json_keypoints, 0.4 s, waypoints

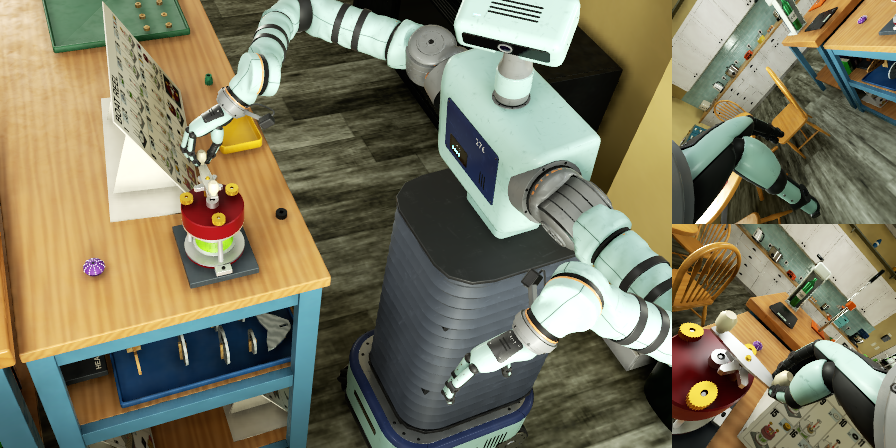R 580 -202 188, 14 6 -99, 99 -5 14, 7, tips 13 30 104, 20 49 104, 6 50 104. L 356 448 248, 0 0 -100, -100 0 0, 81, tips 13 10 103, 18 -89 104, 3 -90 105. Base. Camera 841 877 1188, -32 -61 -73, -92 39 8
{"right": {"points": [562.7, -208.9, 306.3, 566.5, -200.9, 185.9, 592.8, -202.3, 189.6], "thumb": [13.1, 30.5, 104.1], "index": [19.9, 49.5, 104.3], "middle": [5.9, 49.9, 104.4]}, "left": {"points": [356.1, 448.6, 368.4, 305.6, 448.3, 248.5, 406.2, 448.4, 248.3], "thumb": [12.7, 10.3, 103.3], "index": [17.8, -89.0, 104.3], "middle": [3.4, -89.5, 105.3]}, "base": [0.0, 0.0, 0.000]}

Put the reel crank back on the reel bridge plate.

{"right": {"points": [563.0, -208.7, 303.5, 570.1, -200.9, 183.6, 589.9, -201.9, 186.4], "thumb": [15.4, 41.4, 100.7], "index": [18.3, 42.5, 102.4], "middle": [5.4, 44.9, 102.2]}}
